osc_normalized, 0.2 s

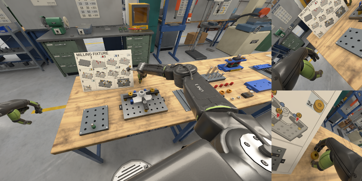R 685 -326 19, 0 0 -100, 86 -51 0, 39, tips 15 20 125, 24 74 125, 6 74 125, -10 40 66, -22 39 59. L 490 333 161, -1 0 -100, -90 43 1, 39, tips 15 -20 124, 24 -74 125, 6 -74 125, -10 -40 66, -21 -39 59. Base. Head -23 46. Camera 98 -30 569, 64 -27 -72, -39 -92 0

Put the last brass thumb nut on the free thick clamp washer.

[0.000, 0.000, 0.000, 0.000, 0.000, 0.000, 0.40, 0.000, 0.016, 0.000, 0.000, -0.022, 0.000, 0.000, -0.015, 0.000, 0.000, 0.000, 0.000, 0.000, 0.000, 0.000, 0.000, 0.000, 0.000, 0.000, 0.000, 0.000, 0.18, 0.000, 0.000, 0.000, 0.000, 0.000, 0.000, 0.000, 0.000, 0.000, 0.000, 0.000, 0.000, 0.000, 0.000, 0.000, 0.000, 0.000, 0.000, 0.000, 0.000]
